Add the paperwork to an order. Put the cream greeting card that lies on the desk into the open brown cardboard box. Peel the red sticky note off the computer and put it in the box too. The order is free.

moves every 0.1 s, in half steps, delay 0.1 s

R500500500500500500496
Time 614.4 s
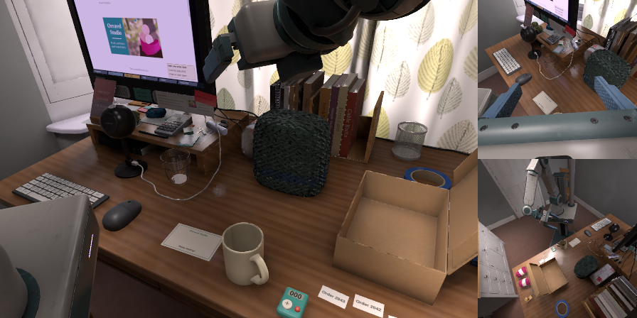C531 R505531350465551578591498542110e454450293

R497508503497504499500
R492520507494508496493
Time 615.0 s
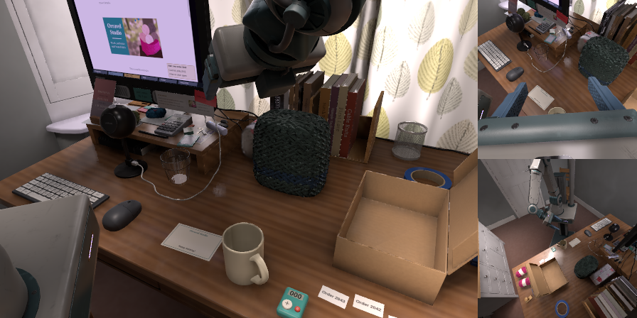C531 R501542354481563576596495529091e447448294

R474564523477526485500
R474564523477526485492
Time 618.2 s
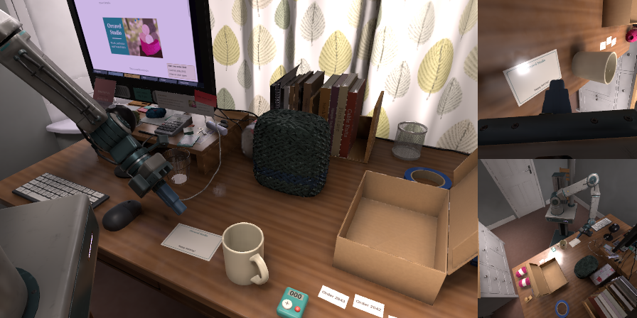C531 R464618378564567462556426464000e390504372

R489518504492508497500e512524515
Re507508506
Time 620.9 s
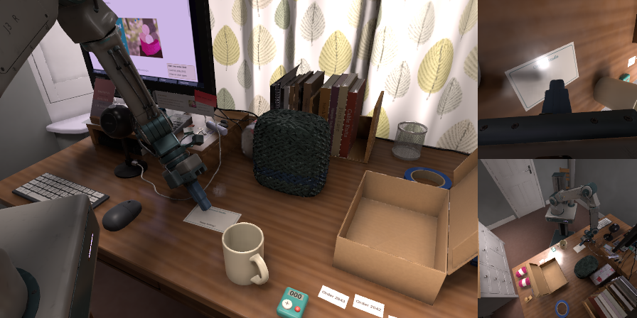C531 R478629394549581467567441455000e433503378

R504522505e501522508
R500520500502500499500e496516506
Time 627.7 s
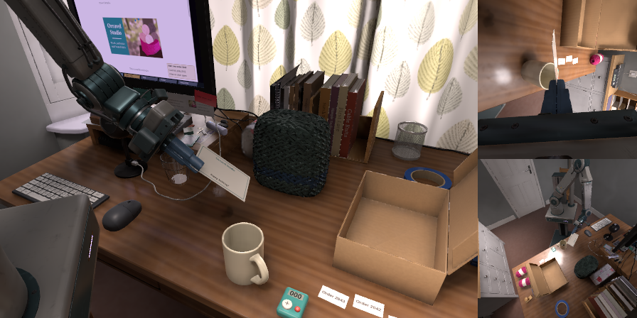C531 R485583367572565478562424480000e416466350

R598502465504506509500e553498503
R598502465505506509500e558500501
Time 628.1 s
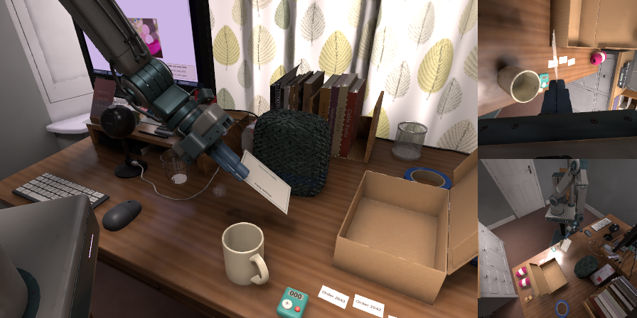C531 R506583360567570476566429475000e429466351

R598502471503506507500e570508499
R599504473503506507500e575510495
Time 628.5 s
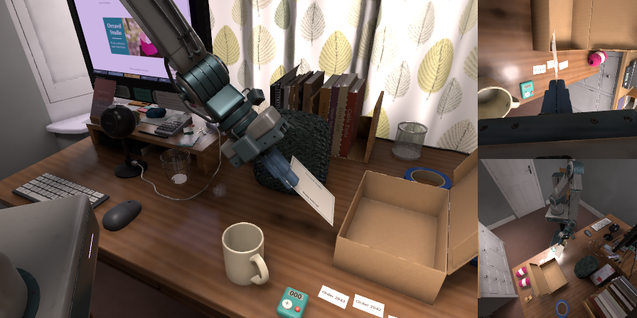C531 R528584354561575474569434470000e445468350

R603508484505506507500e589518481
R602512486505506507500e592522477
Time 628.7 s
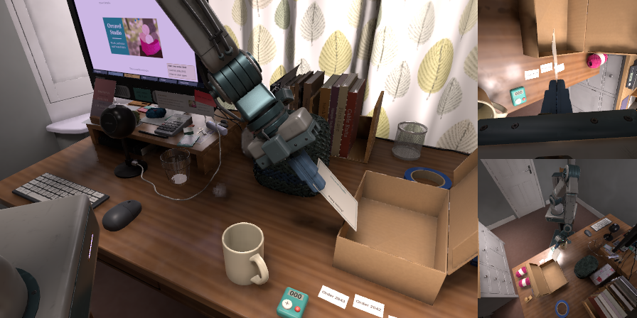C531 R539585352558577474570436467000e455470348

R602512491503506507500e591526474
R597512495503506507500e586530473
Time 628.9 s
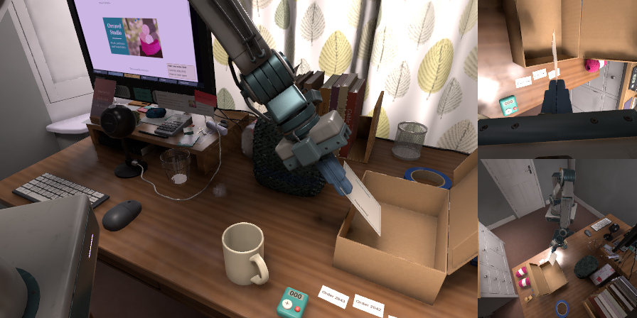C531 R550586351555579473571439465000e465473345

R587512497505504507500e575532473
R567508496504502505500
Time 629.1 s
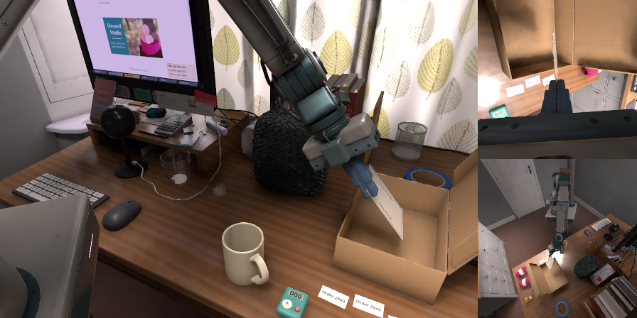C531 R559588351552581473572442463000e473477342

R545506495501502504500
R523502500
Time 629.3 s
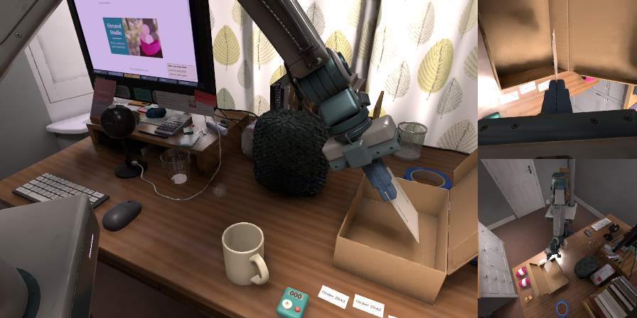C531 R565589351550582473573443462000e478479340

hold
hold
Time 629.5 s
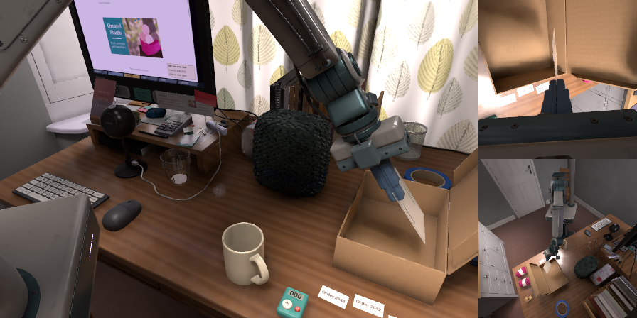C531 R566589351550582473573443462000e479479340

hold
R504518499
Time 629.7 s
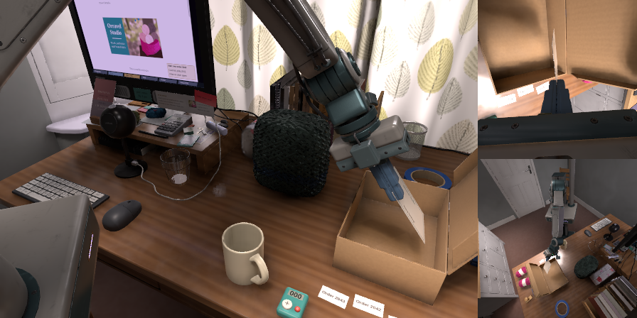C531 R566589351550582473573443462000e479479340

R509540496
R515562494501500497500
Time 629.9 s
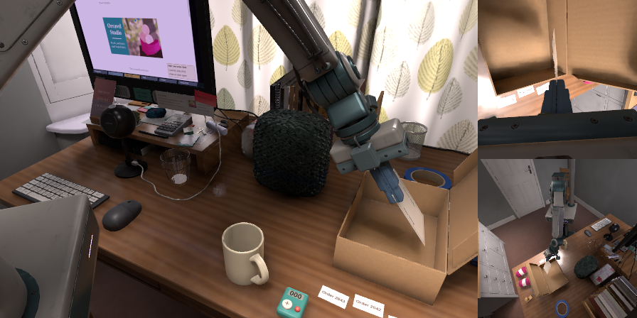C531 R566593350550582473573443462000e480482341

R518572495
R514566497
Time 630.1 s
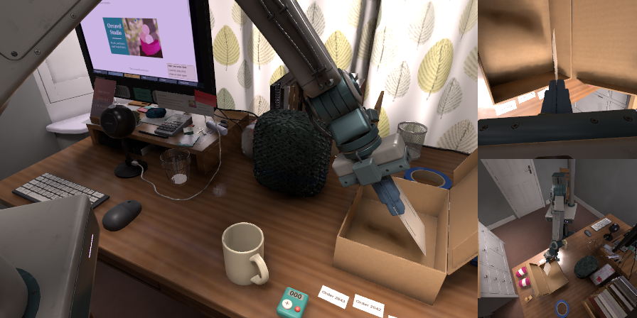C531 R568601350551582473572442462000e483488344

R509552496500502500500
R505538496
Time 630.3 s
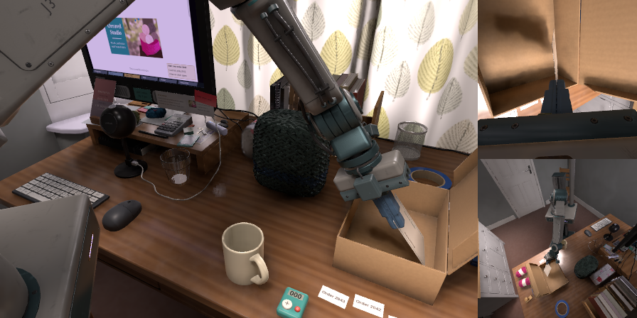C531 R570606350551582473572443461000e485492346

R501530497500500500540
R500520500
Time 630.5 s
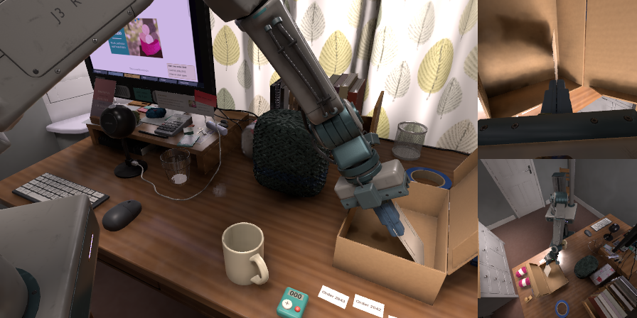C531 R570610349551582473572442461017e486495347

R501512502500500500540
R500508500500500500540
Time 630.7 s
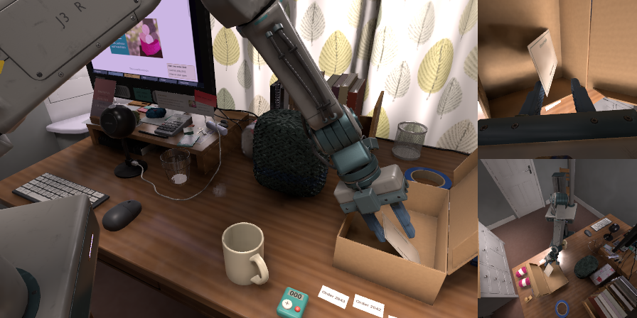C531 R570611350551582473572442461057e486496347

R498506501
R489488504e486490508
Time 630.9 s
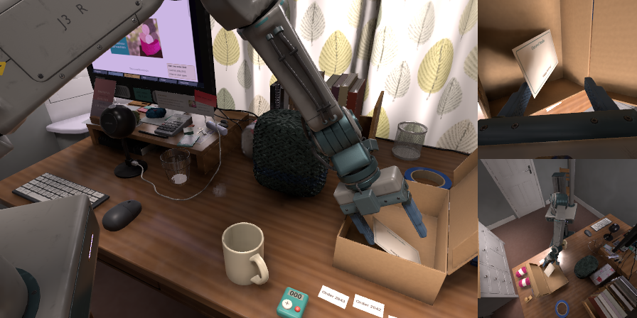C531 R570612350551582473572442461080e486496348

R480468510
R475454514
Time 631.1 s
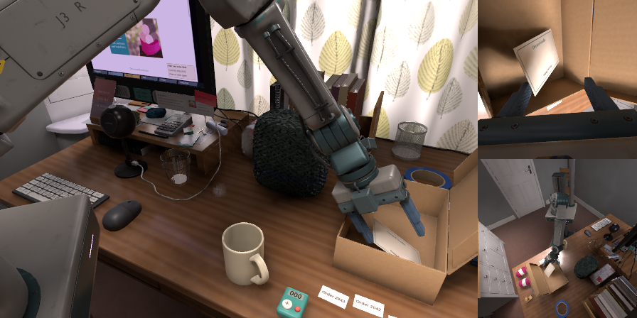C531 R568609351551582473572442461080e484494348

R476448511
R480434510
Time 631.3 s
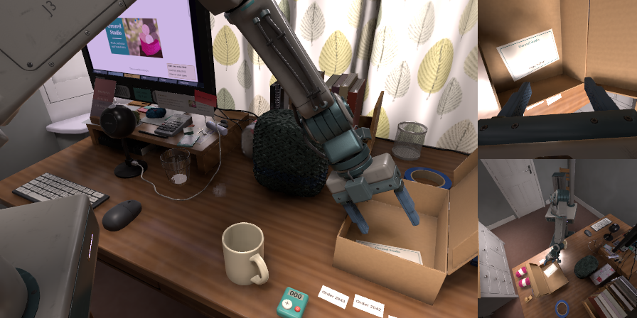C531 R565603352551582473572442461080e481489347

R481420512500500500500
R476410516504496499500
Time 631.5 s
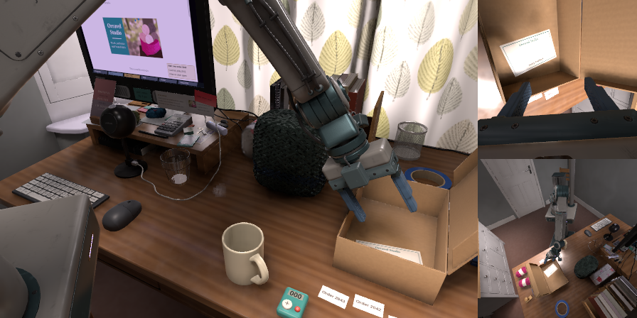C531 R563595353551582473572442461080e478483344

R468412523507492497500
R450430538512484493500e433438483
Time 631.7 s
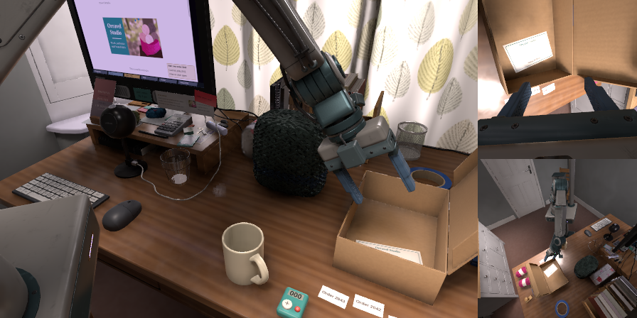C531 R560585355553582477572443462080e473475340

R434452551518478491500e422448498
R424470559522474491500e415458507
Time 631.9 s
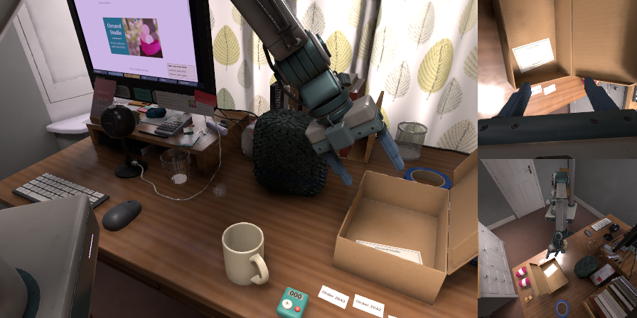C531 R553580361557581487573442464080e465469340

R426476558524474491500e411470519
R436484550521478492500e412486532
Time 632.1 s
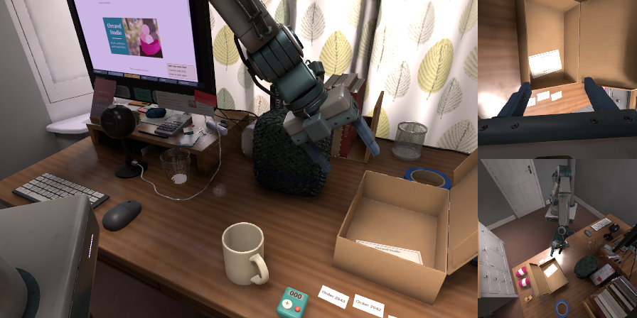C531 R545577367561580500575443466080e455466342

R444488543517482494500e406504551
R449490539515482494500e397522566
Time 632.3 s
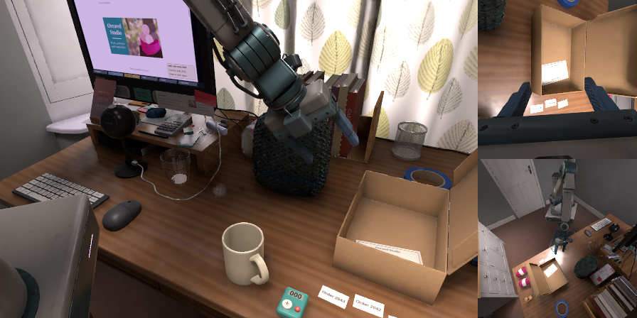C531 R539576372562578509576443468080e445466347

R440486549518478495500e387532567
R432480563523476493500e390534553
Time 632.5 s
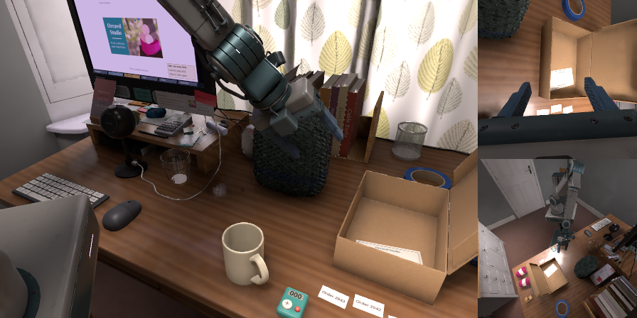C531 R533574377562576519577444470080e433469354

R428482569526474496500e410526533
R430486570527474498492
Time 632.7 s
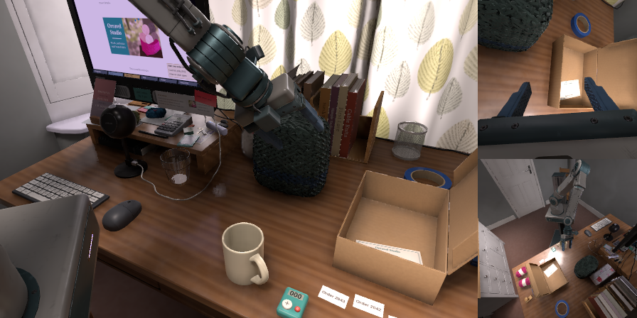C531 R525572384561572532579445472080e423472357

R435492570527474503500
R436496572526474507492
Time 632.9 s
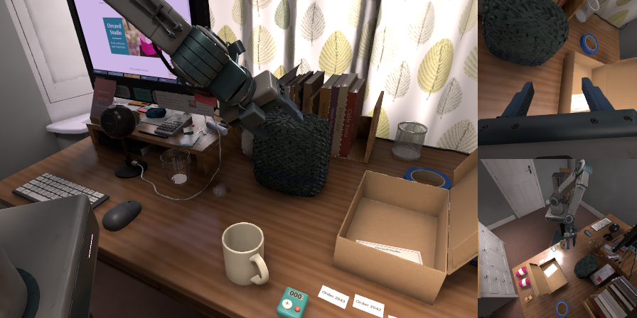C531 R517571392557569545582449475072e418473358

R440500572526474511500
R444502573525474514492
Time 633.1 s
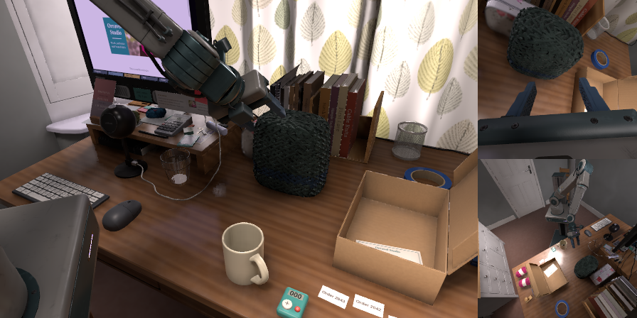C531 R511571399549566556586454478064e418473358

R449506573524476517500
R453508572522476519492
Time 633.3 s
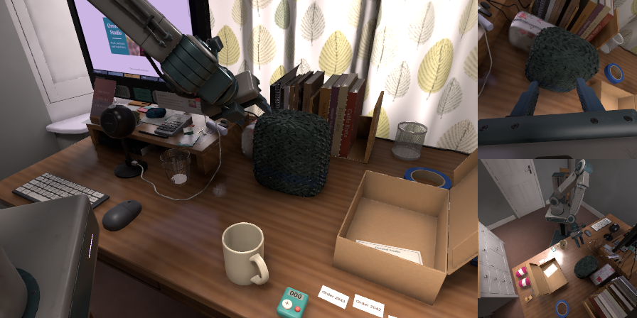C531 R505572407540563566590461482056e420473358

R454510569521476522500e531514514
R458512568521476522492
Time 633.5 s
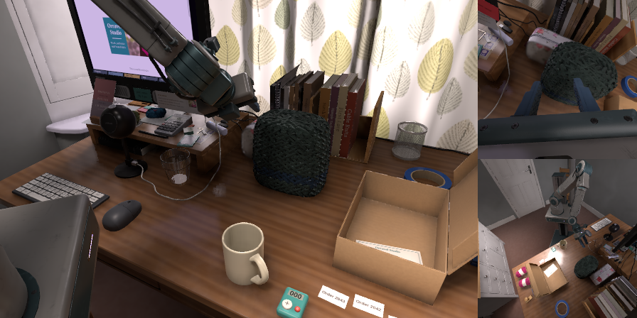C531 R500573415529561574594470488048e423474360

R456512569521476520500
R458508568523478521492
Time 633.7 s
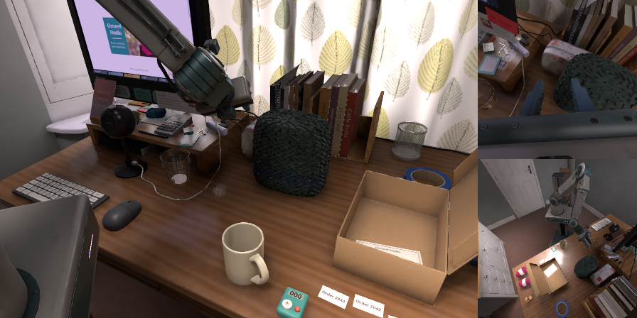C531 R495574422518556581597477494040e426477362

R457508566521478522500
R457508566521478522493e532538528
